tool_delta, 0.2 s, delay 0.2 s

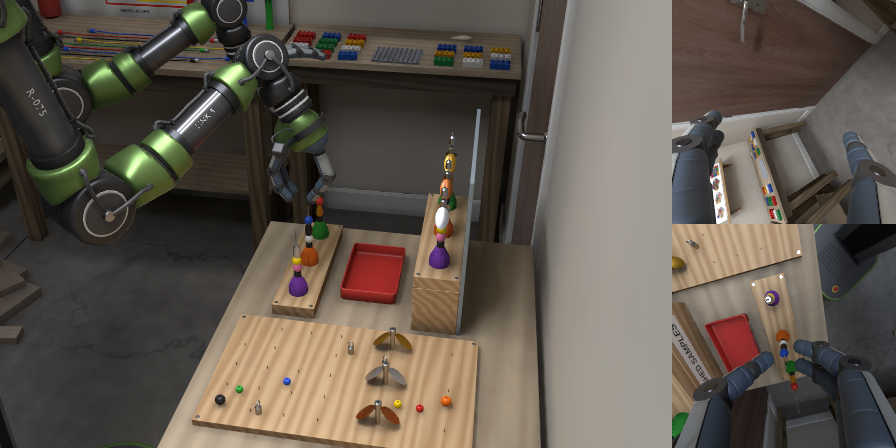R -66 652 1134, -4 100 2, -94 -5 34, 21, tips 0 -20 145, 12 19 146, -12 19 146. L -81 600 1488, 76 56 33, -52 83 -22, 126, tips 0 75 145, 12 -74 147, -12 -74 147. Base. Camera 826, -1 53 85, 100 1 0

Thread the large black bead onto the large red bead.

R587501496501499537501t500500500i500500500m500500500 L500500500500500500500 B500500500
